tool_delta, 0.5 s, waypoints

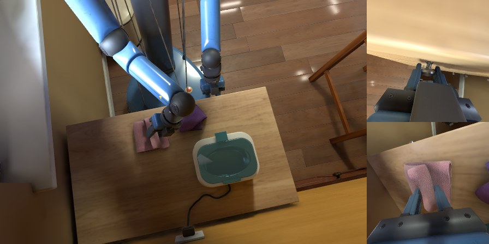R -108 931 177, -46 86 -23, 85 50 17, 36. L 127 1097 347, 11 84 -53, -98 0 -20, 34. Base. Camera 1151, 0 97 23, 100 0 0

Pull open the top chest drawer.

R497509484461510503511 L500499500500500500466 B500500500
